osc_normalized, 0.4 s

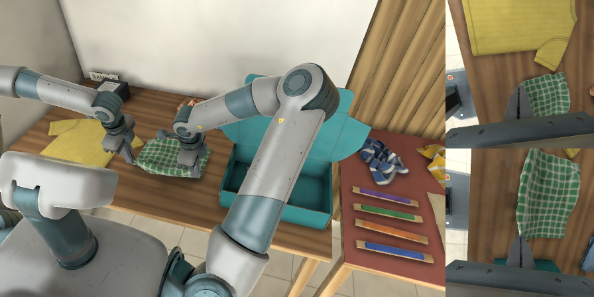R 498 -67 70, 16 0 -99, 99 -1 16, 2. L 497 172 71, 15 0 -99, 99 0 15, 2. Base. Camera -126 -287 840, 70 15 -70, 24 -97 3

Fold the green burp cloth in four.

[-0.166, -0.002, -0.118, -0.002, 0.106, 0.001, 0.97, -0.159, -0.002, -0.121, -0.001, 0.105, -0.001, 0.97, 0.000, 0.000, 0.000]
